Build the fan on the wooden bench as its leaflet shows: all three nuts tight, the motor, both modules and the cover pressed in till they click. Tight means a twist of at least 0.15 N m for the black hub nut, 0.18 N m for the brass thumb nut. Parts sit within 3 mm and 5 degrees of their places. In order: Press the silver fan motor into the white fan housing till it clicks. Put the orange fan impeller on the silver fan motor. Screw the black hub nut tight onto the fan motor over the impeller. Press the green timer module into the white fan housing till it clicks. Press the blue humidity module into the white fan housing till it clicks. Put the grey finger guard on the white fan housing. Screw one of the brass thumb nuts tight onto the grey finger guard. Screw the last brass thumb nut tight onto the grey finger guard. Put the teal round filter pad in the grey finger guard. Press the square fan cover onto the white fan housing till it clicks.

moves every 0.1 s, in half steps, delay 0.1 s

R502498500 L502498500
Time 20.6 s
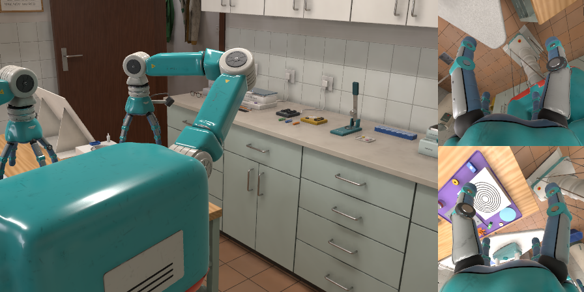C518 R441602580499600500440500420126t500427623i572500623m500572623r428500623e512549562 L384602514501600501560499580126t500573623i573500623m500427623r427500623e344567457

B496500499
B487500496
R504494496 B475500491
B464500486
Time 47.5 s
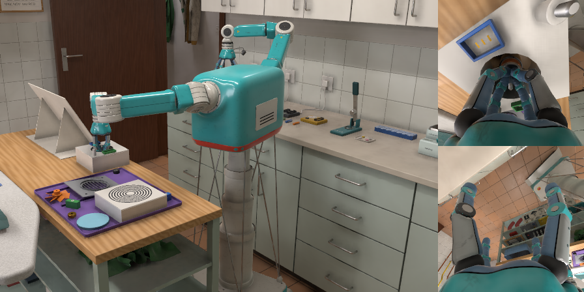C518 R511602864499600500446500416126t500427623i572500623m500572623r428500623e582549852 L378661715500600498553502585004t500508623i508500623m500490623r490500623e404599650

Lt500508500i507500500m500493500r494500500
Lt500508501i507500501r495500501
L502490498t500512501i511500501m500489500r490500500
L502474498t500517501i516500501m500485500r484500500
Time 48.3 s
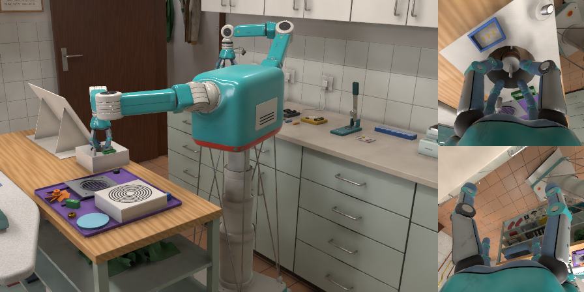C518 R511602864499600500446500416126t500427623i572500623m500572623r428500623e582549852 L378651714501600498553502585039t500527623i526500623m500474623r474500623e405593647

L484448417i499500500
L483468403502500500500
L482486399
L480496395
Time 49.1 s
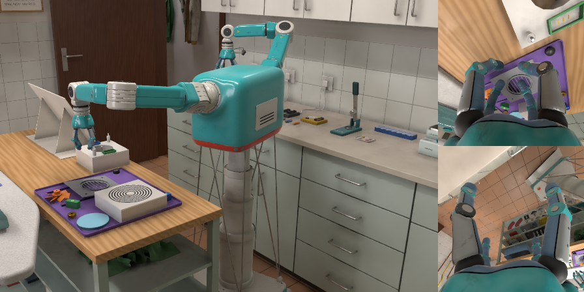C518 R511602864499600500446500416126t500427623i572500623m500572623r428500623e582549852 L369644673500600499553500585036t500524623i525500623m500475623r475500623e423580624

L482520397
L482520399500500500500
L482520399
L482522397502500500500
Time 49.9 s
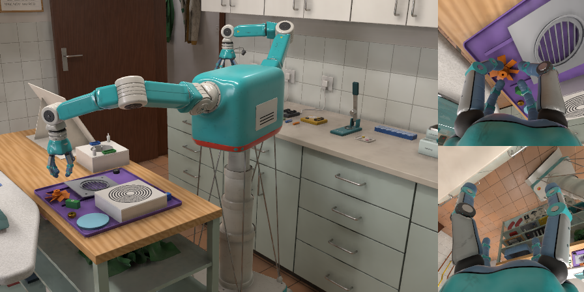C518 R511602864499600500446500416126t500427623i572500623m500572623r428500623e583549852 L361653630500600501553499585036t500524623i525500623m500475623r475500623e429579619

L496504474
L499500486
L500498494
hold
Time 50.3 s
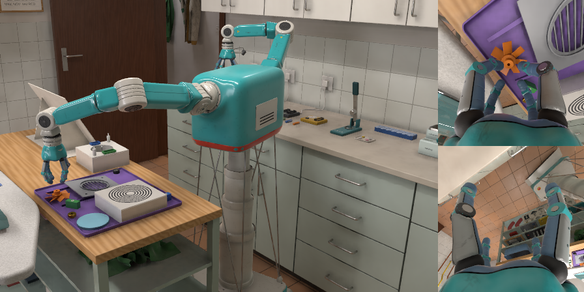C518 R511602864499600500446500416126t500427623i572500623m500572623r428500623e583549852 L360655624500600500553500585036t500524623i525500623m500475623r475500623e428580619

hold
L498508498
L496522496
L496534496e486514507
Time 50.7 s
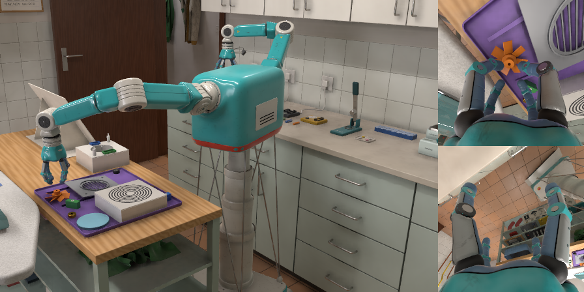C518 R511602864499600500446500416126t500427623i572500623m500572623r428500623e583549852 L359656624500600500554500584036t500524623i525500623m500475623r475500623e427581620

L498540500
L500530502
L502522500
L500512498
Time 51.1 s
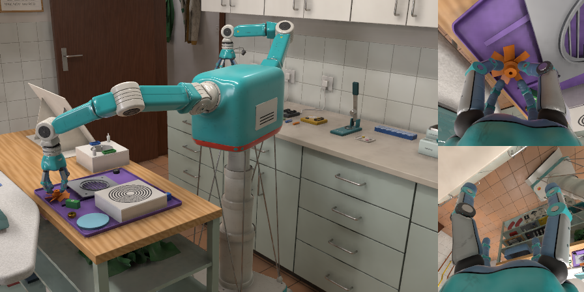C518 R511602864499600500446500416126t500427623i572500623m500572623r428500623e583549852 L359664624500600500553500585036t500524623i525500623m500475623r475500623e425584621

L500504498
hold
L502498500t500497500i497500500m500503500r503500500
Lt500496500i496500500r504500500
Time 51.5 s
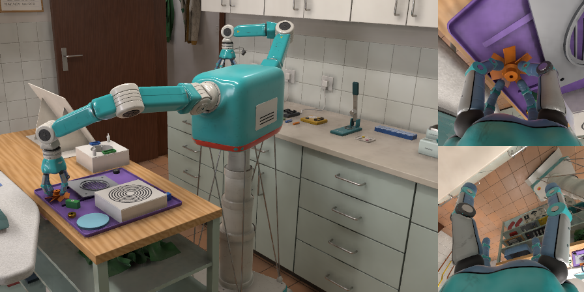C518 R511602864499600500446500416126t500427623i572500623m500572623r428500623e583549852 L359666624500600500553500585036t500524623i525500623m500475623r475500623e425585621

Lt500496500i496500500m500504500
Lt500496500i496500500m500504500r504500500
Lt500496500i496500500m500504500r504500500
Lt500496500i496500500m500504500r504500500
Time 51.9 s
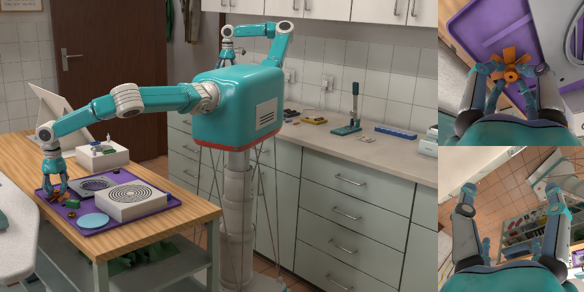C518 R511602864499600500446500416126t500427623i572500623m500572623r428500623e583549852 L359666624500600500553500585026t500519623i520500623m500479623r479500623e425585621

Lt500496500i495500500m500504500r504500500
L500496500t500496500i495500500m500504500r504500500
Lt500501500i500500499m500499500r502500500
Lt500496498i493500497m500506497r506500497
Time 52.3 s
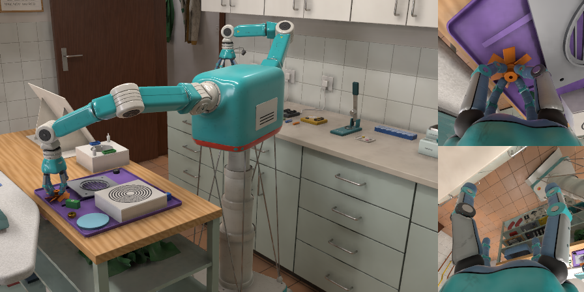C518 R511602864499600500446500416126t500427623i572500623m500572623r428500623e583549852 L359666624500600500553500585021t500516624i518500624m500482623r482500623e425585621

Lt500492495i487500493m500512494r512500494
Lt500494497i491500496m500508496r508500496
Lm500508497r507500497
Lt500494498i492500497m500509496r508500496
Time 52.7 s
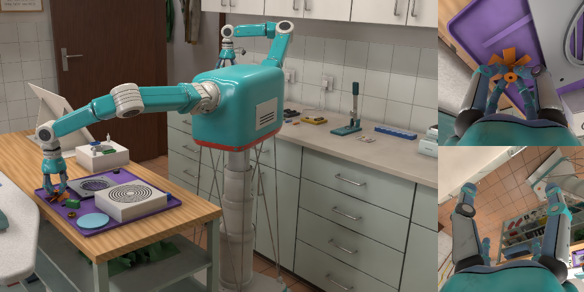C518 R511602864499600500446500416126t500427623i572500623m500572623r428500623e583549852 L359666624500600500553500585018t500515622i515500622m500483622r484500622e425585621

Lt500494497i491500496m500510495r509500495
L502494500r509500496
L502484500
L500474500
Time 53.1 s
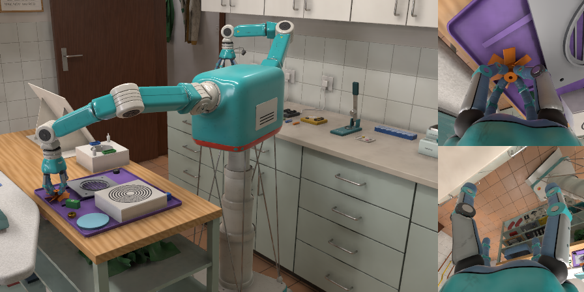C518 R511602864499600500446500416126t500427623i572500623m500572623r428500623e583549852 L359665624500600500553500585018t500515622i515500622m500484622r484500622e426584621

L500464506
L503460516
L509460535
L512462555
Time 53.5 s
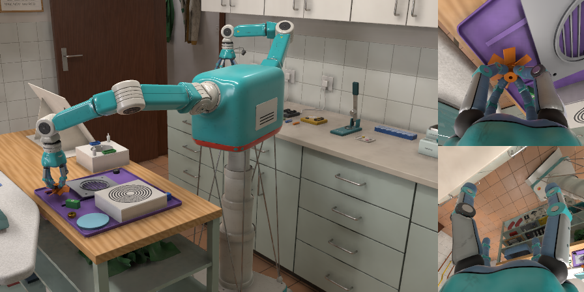C518 R511602864499600500446500416126t500427623i572500623m500572623r428500623e583549852 L359658627500600500553500585018t500515622i515500622m500484622r484500622e427580620

L516462577
L517460591
L521460597
L522460599
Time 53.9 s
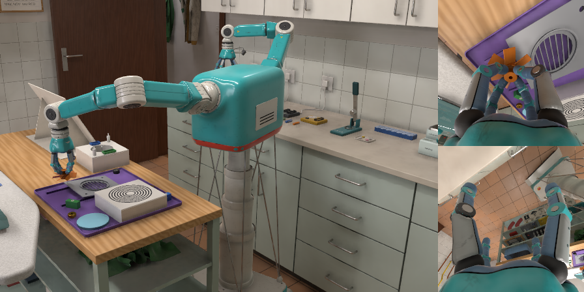C518 R511602864499600500446500416126t500427623i572500623m500572623r428500623e583549852 L363652642500600500554500584018t500515622i515500622m500484622r484500622e428577620

L520458599
L520458599
L522460599
L522462599
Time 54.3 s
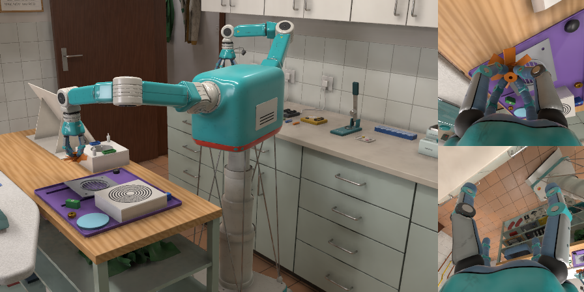C518 R511602864499600500446500416126t500427623i572500623m500572623r428500623e583549852 L368642667500600500554500584018t500515622i515500622m500484622r484500622e423578624

L522470601
L522480605e459518541
L522488605
L522494605
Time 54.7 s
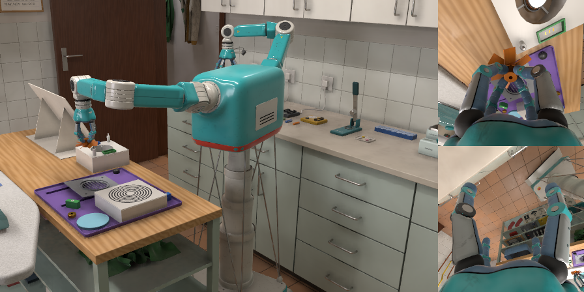C518 R511602864499600500446500416126t500427623i572500623m500572623r428500623e583549852 L373637689500600500553499584018t500515622i515500622m500484622r484500622e414583633

L522506601
L521516593500500502500
L515520567
L511518539
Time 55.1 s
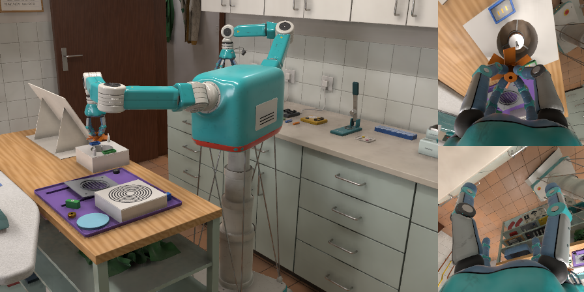C518 R511602864499600500446500416126t500427623i572500623m500572623r428500623e583549852 L377640711500600500554500584018t500515622i515500622m500484622r484500622e406589646

L505510518
L503504508
hold
L502498500
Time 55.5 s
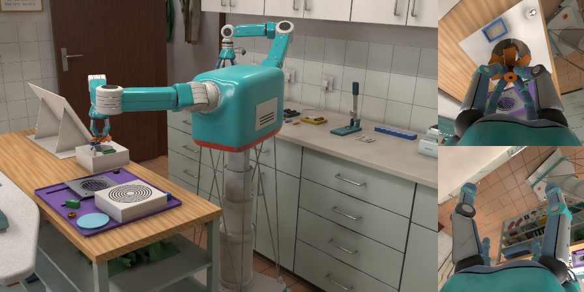C518 R511602864499600500446500416126t500427623i572500623m500572623r428500623e583549852 L378643714500600500553500585018t500515622i515500622m500484622r484500622e405590648

Lm499510495r508499497
hold
Li491499496m499510495
Li491499496m499510495
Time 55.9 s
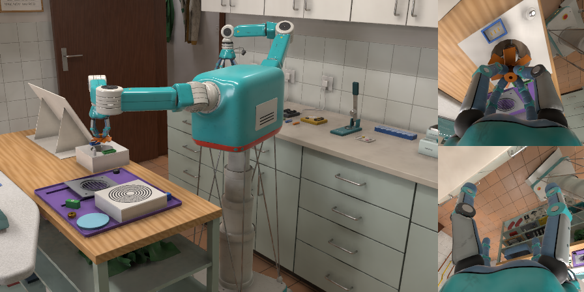C518 R511602864499600500446500416126t500427623i572500623m500572623r428500623e583549852 L378643714500600500553500585018t500515622i515500622m500484622r484500622e405590648

Li491499496m499510495
Li491499496m499510495r509499496
Lm499510495r509499496
L500498500i492499496m499510495r509499496
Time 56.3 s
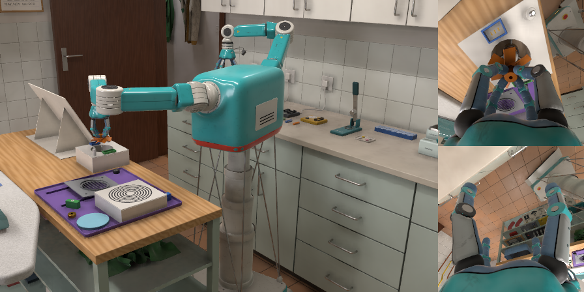C518 R511602864499600500446500416126t500427623i572500623m500572623r428500623e583549852 L378643714500600500553500585018t500515622i515500622m500484622r484500622e405590648

L500510500i492499496m498510495r509499496
L500524500i492499496m498510495r509499496
L502524500502500500500i492499496m498510495r509499496
L502516500i492499496m498510495r509499496
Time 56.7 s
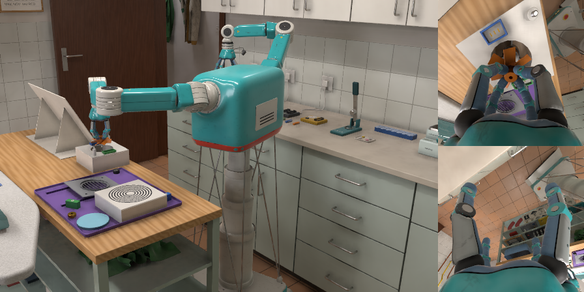C518 R511602864499600500446500416126t500427623i572500623m500572623r428500623e583549852 L378647715500600501553499585018t500515622i515500622m500484622r484500622e405592648

L502514500i492499496m498511495r509499496
L502520500i492499496m498511495r509499496
L500522500i492499496m498511495r509499496
L500522498i492499496m498511495r509499496
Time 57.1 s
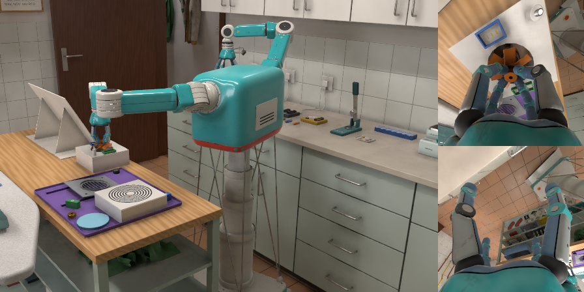C518 R511602864499600500446500416126t500427623i572500623m500572623r428500623e583549852 L378651715500600501553499585017t500515622i515500622m500484622r484500622e405594647

L502518498i492499496m498511495r509499496
L502516500i492499496m498511495r509499496
L500510500i492499497m498511495r509499496
L500504500i492499497m498511495r509499496
